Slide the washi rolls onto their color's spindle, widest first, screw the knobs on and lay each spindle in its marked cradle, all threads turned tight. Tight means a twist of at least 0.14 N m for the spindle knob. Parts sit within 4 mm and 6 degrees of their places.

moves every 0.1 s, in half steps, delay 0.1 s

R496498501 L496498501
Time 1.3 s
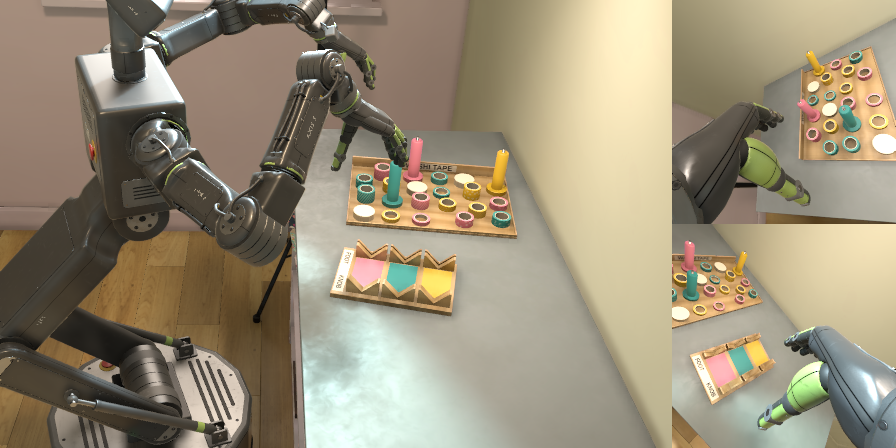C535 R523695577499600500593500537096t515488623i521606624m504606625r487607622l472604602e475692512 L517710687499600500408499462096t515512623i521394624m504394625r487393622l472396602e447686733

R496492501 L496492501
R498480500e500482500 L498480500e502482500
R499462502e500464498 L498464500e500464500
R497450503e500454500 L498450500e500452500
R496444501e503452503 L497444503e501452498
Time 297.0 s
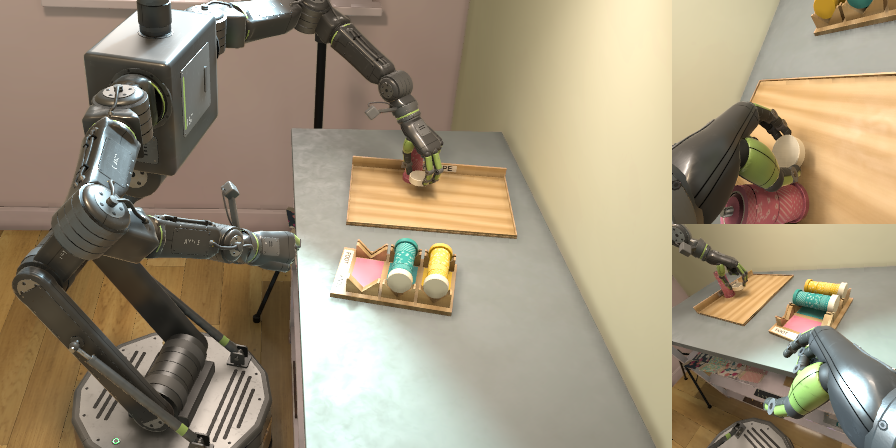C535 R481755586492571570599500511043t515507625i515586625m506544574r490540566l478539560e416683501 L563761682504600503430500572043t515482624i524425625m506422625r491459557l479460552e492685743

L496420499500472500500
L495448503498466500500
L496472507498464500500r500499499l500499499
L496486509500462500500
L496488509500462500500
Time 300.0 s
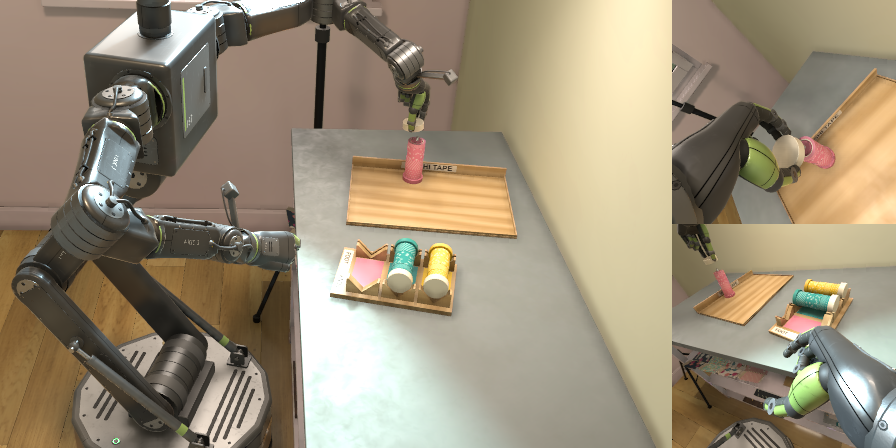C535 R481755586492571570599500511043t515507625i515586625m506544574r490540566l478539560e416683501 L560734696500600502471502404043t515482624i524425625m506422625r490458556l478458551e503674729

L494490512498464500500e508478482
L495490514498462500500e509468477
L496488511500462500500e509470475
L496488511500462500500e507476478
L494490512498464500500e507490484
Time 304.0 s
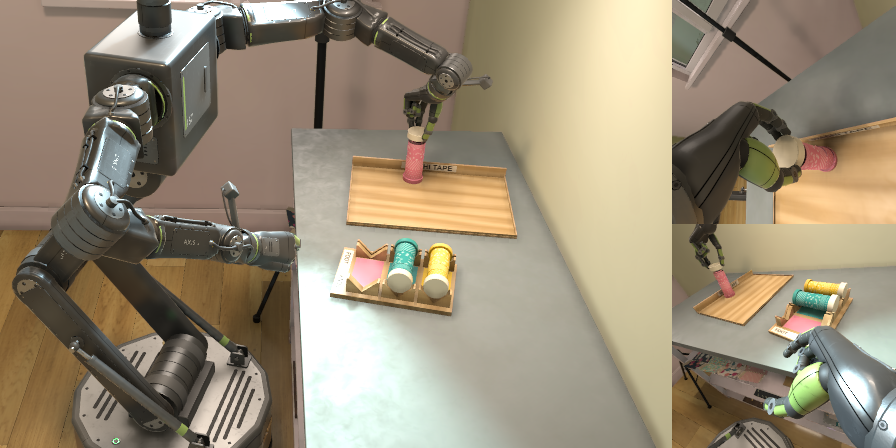C535 R481755586492571570599500511043t515507625i515586625m506544574r490540566l478539560e416683501 L564743699486599495531499405043t516482624i523425625m506423625r490457556l478458551e511675709

L498504500
L498504500t501471492i499512498
hold
hold
L498504500
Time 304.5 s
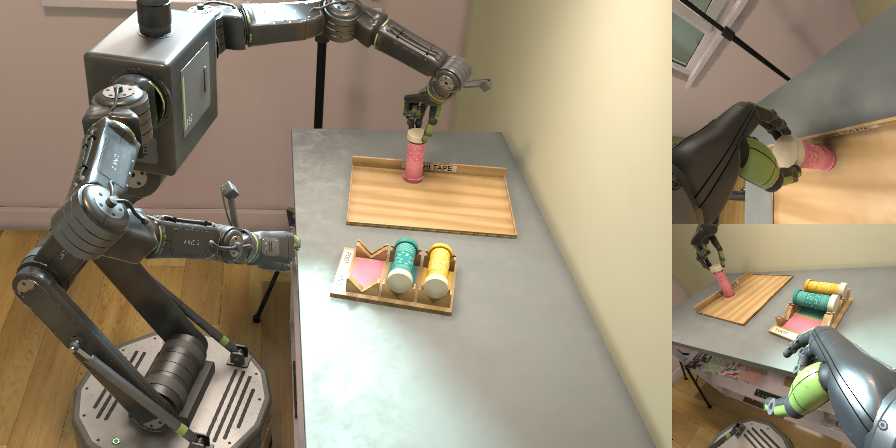C535 R481755586492571570599500511043t515507625i515586625m506544574r490540566l478539560e416683501 L564744699486599495531499405043t515482624i524425625m506423625r490457556l478458551e511676709

L498508500500504500500
L498508500500516500500
L498506499500530500500
L498506499498536500500e490484521
L496506499498538500500
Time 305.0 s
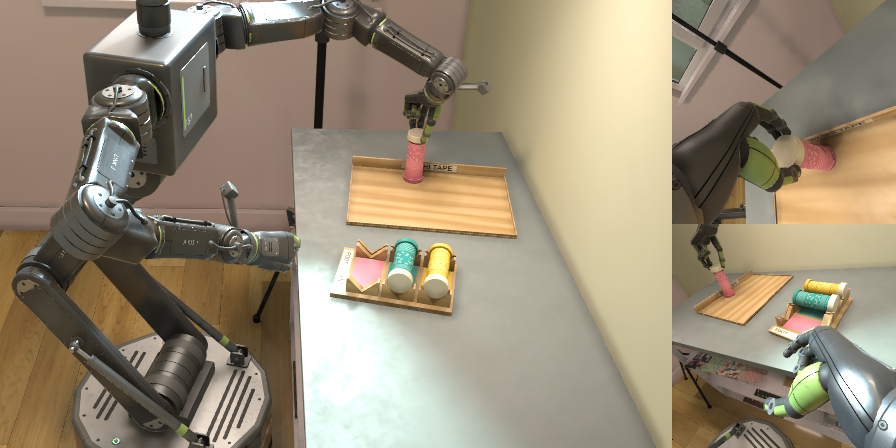C535 R481755586492571570599500511043t515507625i515586625m506544574r490540566l478539560e416683501 L564744699485599497517500401043t515482624i524425625m506422625r490457556l478458551e511675710

L496506499500538500500t501470492i498513498m500517495
L498506499500538500500
L498506499500538500500
L496508499500538500500
L496506499498538500500
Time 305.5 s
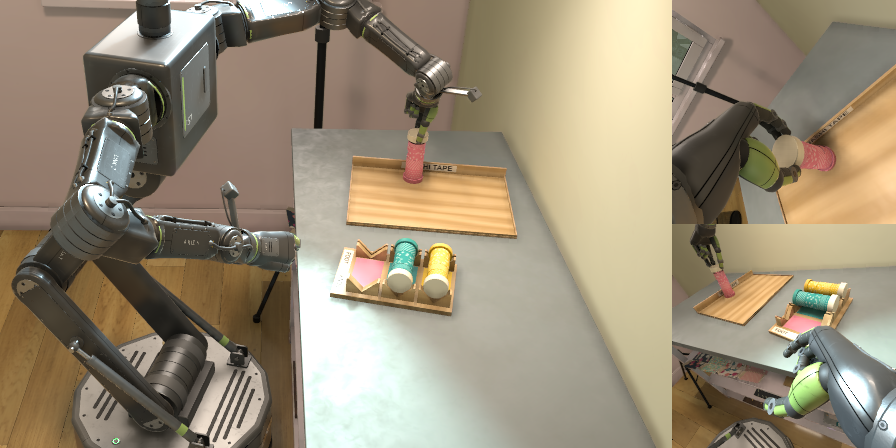C535 R481755586492571570599500511043t515507625i515586625m506544574r490540566l478539560e416683501 L564744699485599503478500402043t515482624i523425625m507422625r490457556l478458551e508671717

L496506499498536500500e489490523
L496508499500536500500
L494506499500538500500
L494506499500538500500
L494508501498536500500t500477495i499510498m500513497
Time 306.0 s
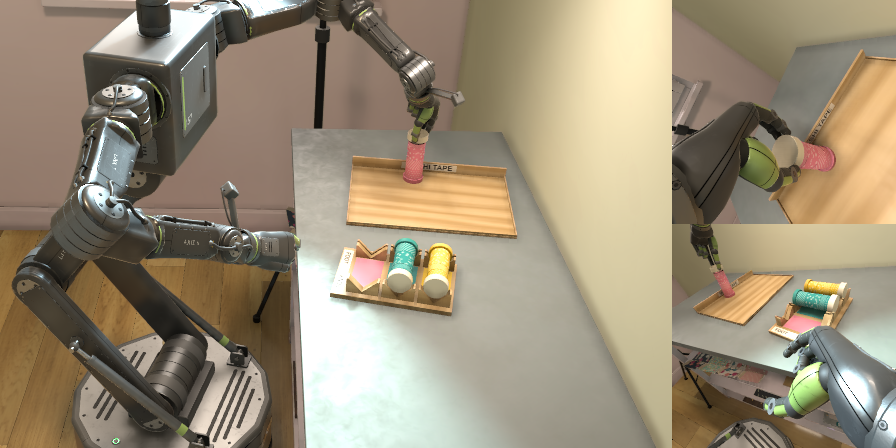C535 R481755586492571570599500511043t515507625i515586625m506544574r490540566l478539560e417683501 L564744698487599508446500416043t515482624i523425625m507422625r490457556l478458551e504669724

L496508501498522500500t500492499i500503499m500505499
Lt500501500i500499500m500499500
Lt500503500i500497500m500497500
Lt500505500i500495500m500495500
Lt501510500i500490500m500490500r500502503l500502504
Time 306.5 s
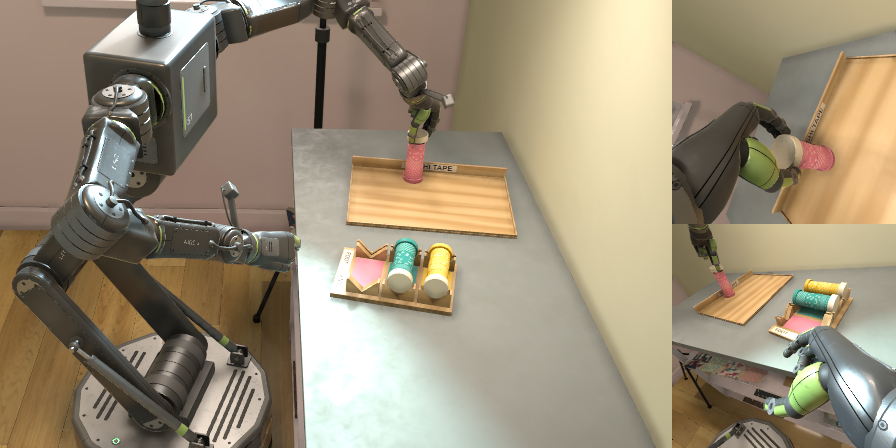C535 R481755586492571570599500511043t515507625i515586625m506544574r490540566l478539560e417683501 L564745698488599508439499421050t514485624i523422625m507419625r490457556l478458551e503669726

Lt501508500i500493500m500493500r500503504l500501503
Lt501504500m500499500r500501505l501502506
Lr500501503l500500503
Lt500499500l500500503
Lr500500502l500500502
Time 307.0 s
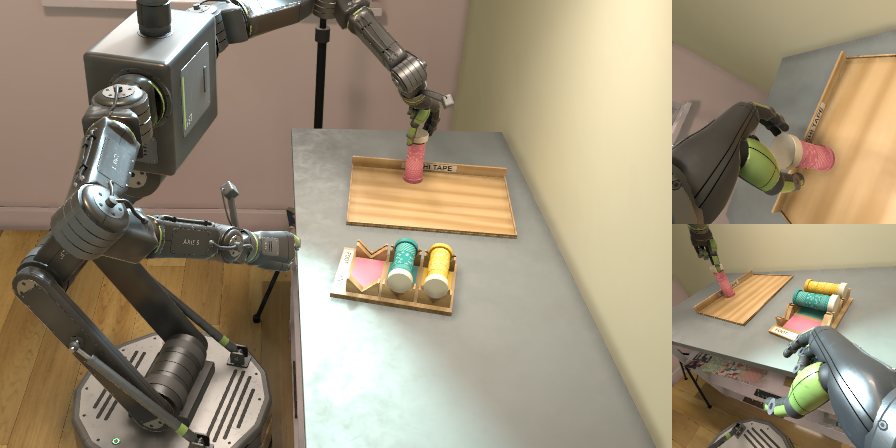C535 R481755586492571570599500511043t515507625i515586625m506544574r490540566l478539560e416683501 L563745698488599508439499421062t515492624i523415625m506414625r490459561l478460556e503669726

L495496503496500493500r500500502
L491494504491500486500r500500502
L489494505488500484500r500500502l500500501e479494532
L491494504488500484500r500500502
Lr500500502l500501501
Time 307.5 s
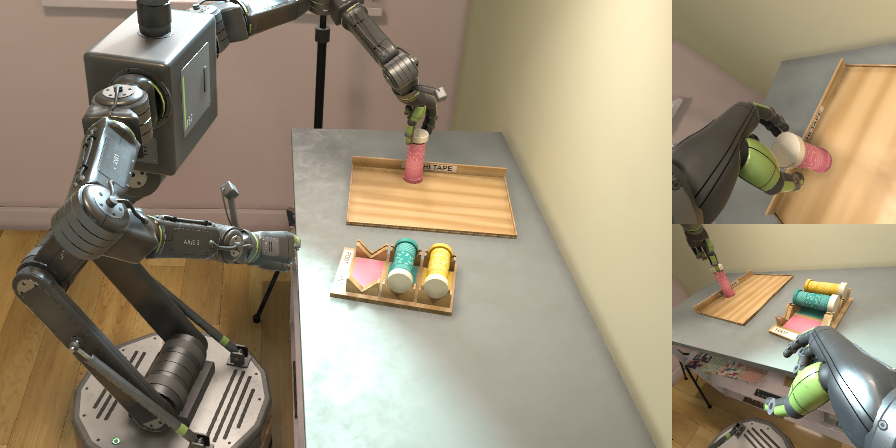C535 R481755586492571570599500511043t515507625i515586625m506544574r490540566l478539560e416683501 L562744699497600502438500421062t515491624i523415625m506415625r490460564l478460558e500668731

L498498500497500497500l501501501
hold
hold
L501498504t500494500i500506500m500506500
L503498505t500488500i500512500m500512500
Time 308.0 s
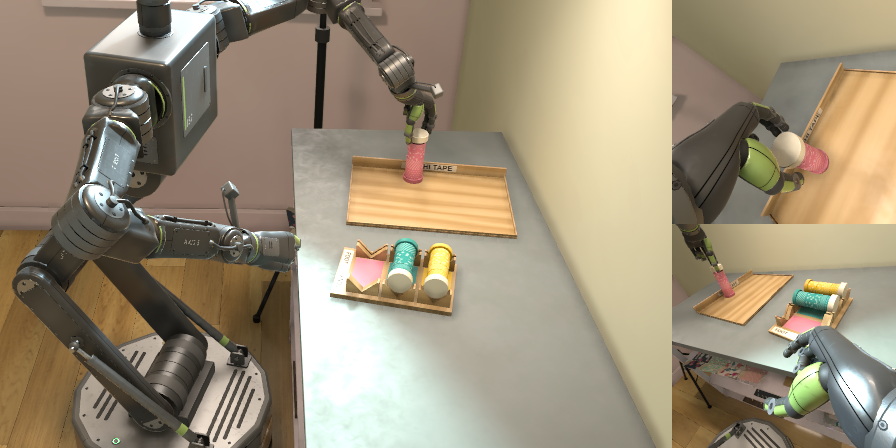C535 R481755586492571570599500511043t515507625i515586625m506544574r490540566l478539560e416683501 L562744699500600500438500421061t515491624i523415625m506415625r490460566l479461560e499668733

Lt500488500i500512500m500512500
Lt500498500i500501500m500501500
Lt501488498i500503499m500503498r500500498l500500498
Lt502476495i499508498m499509497r500500497
Lt502471493i499513498m499513496l501500497
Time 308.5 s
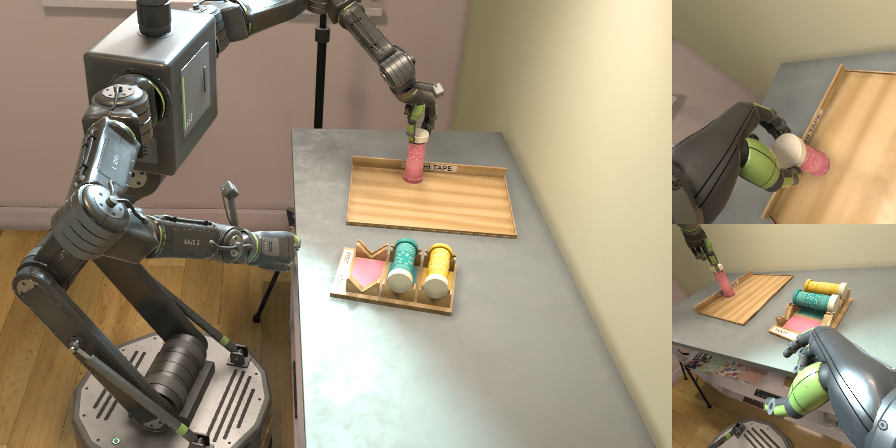C535 R481755586492571570599500511043t515507625i515586625m506544574r490540566l478539560e416683501 L563744699500600500438500421045t516483624i524423625m506422625r490460565l479461559e499669733

Lt501474494r500500497
L498500500t502472492i498516497m500517495r500500497l501500497
L498502500500504500500m500517496
L498502500500524500500t502471492r500500497l500500498
L498502500500548500500l500500498
L496502501500572500500m500515496r499499497l500500498
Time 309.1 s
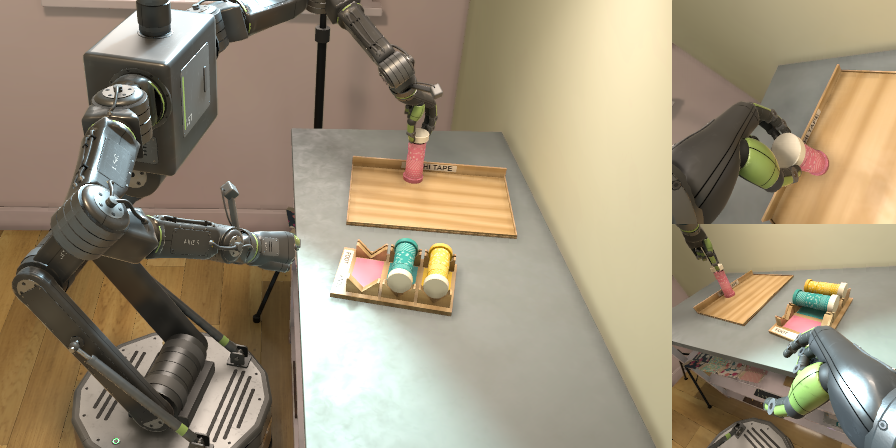C535 R481755586492571570599500511043t515507625i515586625m506544574r490540566l478539560e416683501 L563745699500600500429500429043t516482624i523424625m505424625r491460560l479461554e496669737

L496502501500590500500
L496502501500598500500i499515497l500499499
L496502501500596500500
L496502501500584498500t501471492r500499499l500499499
L496502501500572498500
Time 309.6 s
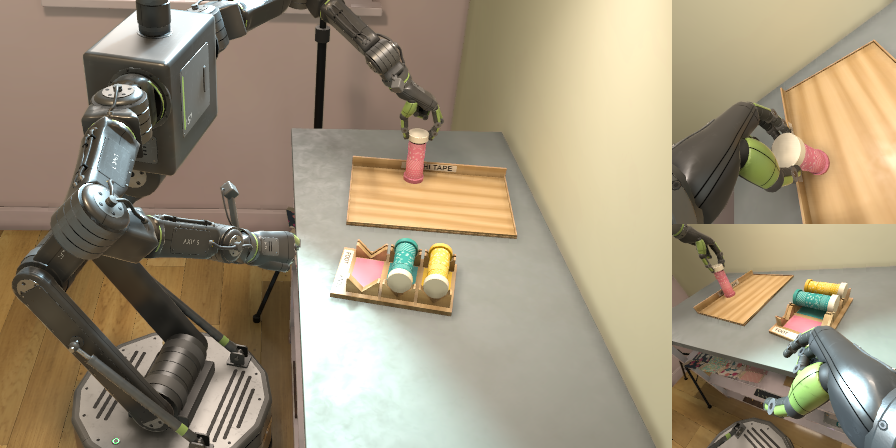C535 R481755586492571570599500511043t515507625i515586625m506544574r490540566l478539560e417683501 L563745699499600500400499496043t516482624i524424625m505424625r490459557l479460552e485672749

L496502501500568500500
L499502502500564500500r500499499l500499499
L499502502500562500500
L499502502500562500500e502532501
L498502500500566500500e510546498
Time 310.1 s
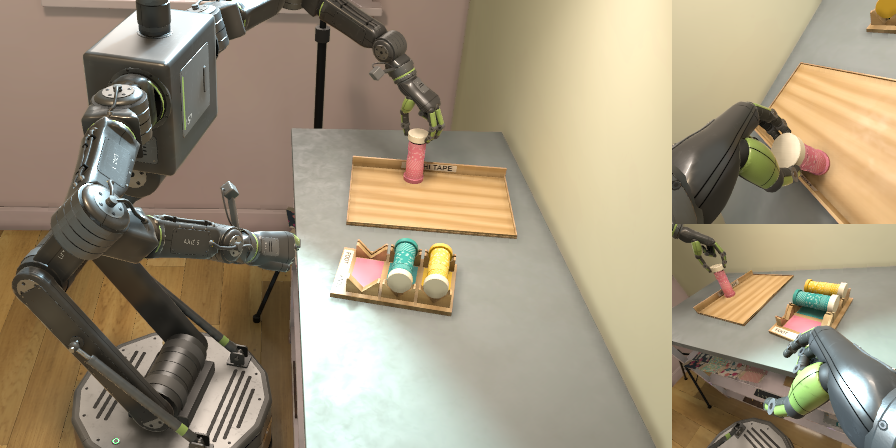C535 R481755586492571570599500511043t515507625i515586625m506544574r490540566l478539560e417683501 L563745699500600501420500560043t515482624i524424625m505424625r490458556l478459551e482676752

L497502503500572500500e517548486
L497502503500578500500
L498502500500586500500
L498502499500590500500
L498502499500580500500
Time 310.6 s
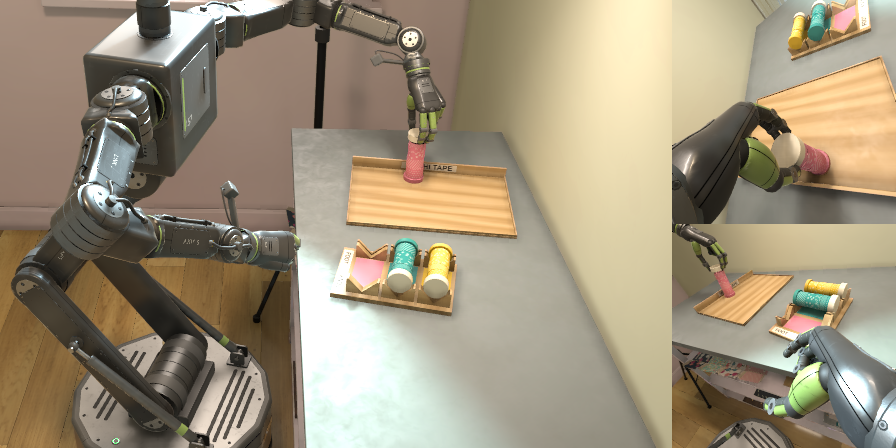C535 R481755586492571570599500511043t515507625i515586625m506544574r490540566l478539560e416683501 L563745700500600500470500595043t515482624i524424625m505424625r490458556l478458551e489684746

L498502500500560500500
L496502501500530500500
hold
L496502501500502502500
hold
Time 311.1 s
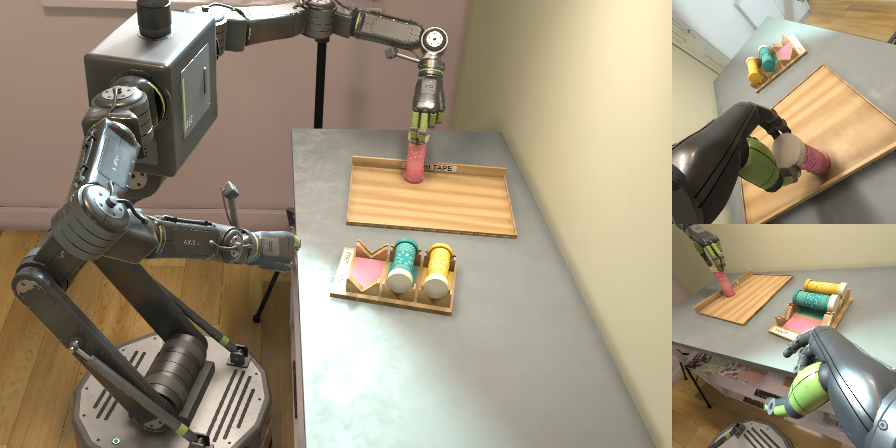C535 R481755586492571570599500511043t515507625i515586625m506544574r490540566l478539560e416683501 L563745699500600499513501599043t515482624i524424625m505424625r490458556l478458551e497687736

hold
L496482501502500500500
L493464496502498500500
L476462475500484500500e476476530
L452474452500470500500
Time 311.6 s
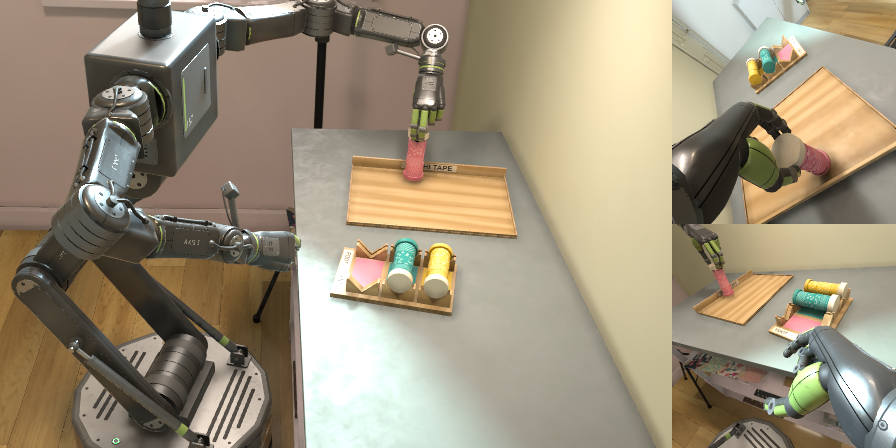C535 R481755586492571570599500511043t515507625i515586625m506544574r490540566l478539560e416683501 L562741698500600500512500599043t515482624i524424625m505423625r490458556l478458551e495684740

L439482440500464500500
L436490437498464500500
L437492433498464500500
R500498502 L439492434498464500500
R505502511502500500500 L445492441498468500500
